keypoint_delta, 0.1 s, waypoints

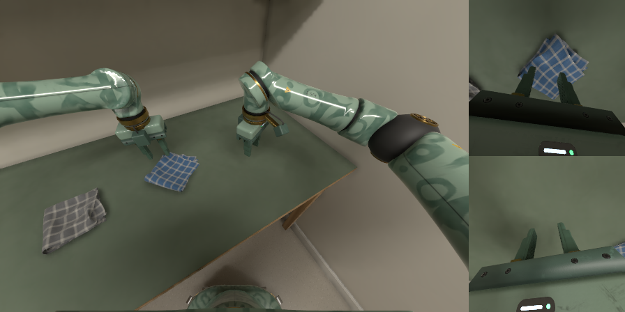R 57 372 347, 2 100 4, -57 4 -82, 41. L -242 377 326, 6 100 0, 97 -6 25, 42. Base. Head 0 50. Camera 1252, 0 77 64, 100 0 0

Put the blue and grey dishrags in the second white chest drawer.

R501500500499501500499501499 L501500500499501501499501501 B492512526 E501499
